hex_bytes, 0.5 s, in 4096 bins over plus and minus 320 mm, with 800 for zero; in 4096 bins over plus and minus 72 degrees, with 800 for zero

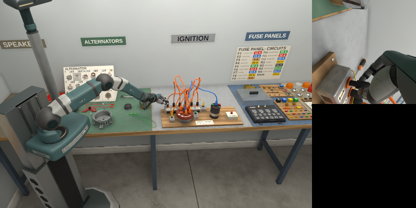R 64 947 1331, 80 60 -2, 5 -4 100, 2, tips 7 35 122, 15 60 126, 7 45 63. Base. Camera 1895, -1 58 81, 100 2 0

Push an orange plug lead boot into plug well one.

7D77FC7EA800800800FFF8128397D180C7CF7CE800800800800800800
